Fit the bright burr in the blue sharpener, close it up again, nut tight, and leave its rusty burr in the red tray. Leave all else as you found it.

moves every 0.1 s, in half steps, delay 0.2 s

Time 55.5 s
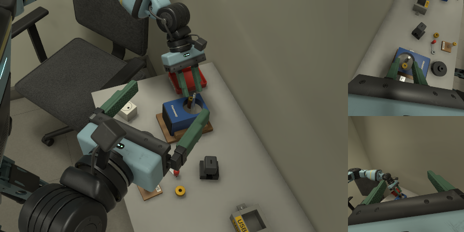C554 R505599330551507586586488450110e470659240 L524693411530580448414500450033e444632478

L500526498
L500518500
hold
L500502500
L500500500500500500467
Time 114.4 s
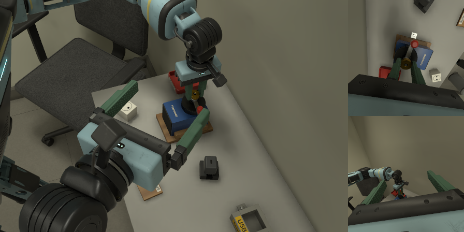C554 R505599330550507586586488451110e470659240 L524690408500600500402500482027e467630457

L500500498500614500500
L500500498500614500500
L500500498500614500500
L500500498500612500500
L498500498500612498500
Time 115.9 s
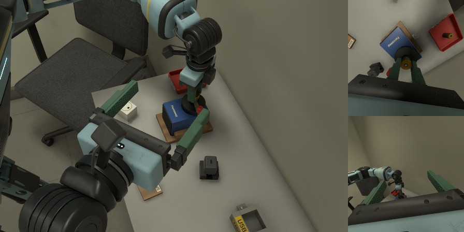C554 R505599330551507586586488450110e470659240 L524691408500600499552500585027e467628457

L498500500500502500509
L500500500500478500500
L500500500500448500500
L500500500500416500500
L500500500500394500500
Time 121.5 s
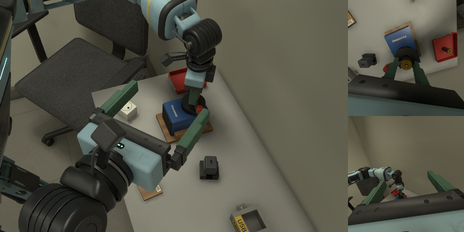C554 R505599330551507586586488450110e470659240 L524691407500600500522500598042e467629457

L500478502
L498456502500490496500e496472510
L490434502501474488500
L478426501497454480540
L464436500491434472540
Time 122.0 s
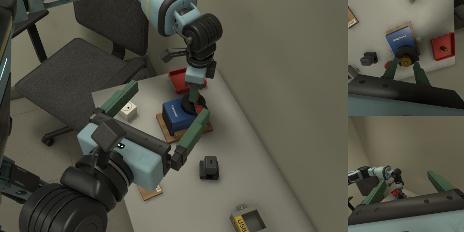C554 R505599330550507586586488450110e470659240 L524684408502600500516500599042e466624460

L450452502486424467540
L442464501480422467534
L438474501476424469500e448520547
L438482501473430471500
L442488501473438473500
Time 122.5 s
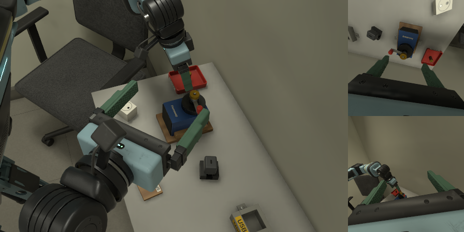C554 R505599330550507586586488451110e470659240 L512669408531595499455515588100e453623473

L448492501477454479500
L456498502485472487500
L468500500492486496500
L480500499496494500500
L492500500
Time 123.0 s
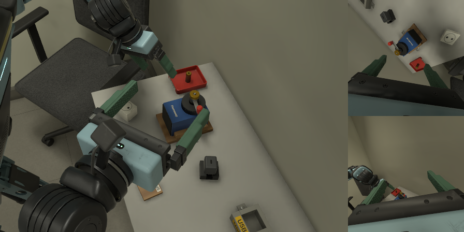C554 R505599330550507586586488451110e470659240 L497667408550587500428541557100e444626479

hold
hold
hold
hold
hold
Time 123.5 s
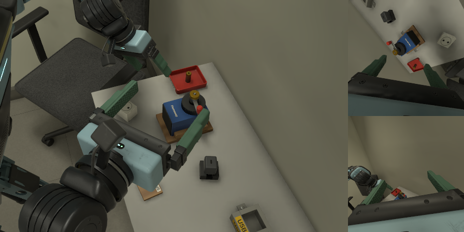C554 R505599330550507586586488450110e470659240 L496667408550587500428542555100e443626480

hold
hold
hold
hold
hold
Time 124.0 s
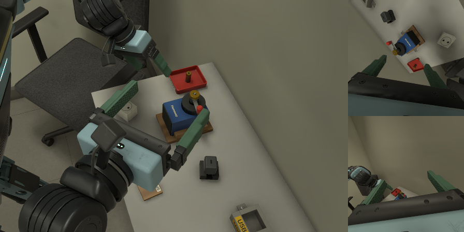C554 R505599330550507586586488450110e470659240 L496667408550587500428542555100e443626480

done
